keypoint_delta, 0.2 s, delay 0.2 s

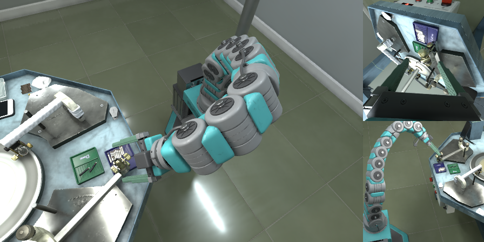R -125 493 178, -74 67 11, 30 47 -83, 79. Camera 1354, 4 85 52, 100 -5 0

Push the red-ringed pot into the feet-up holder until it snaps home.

R487511486490483495532526558
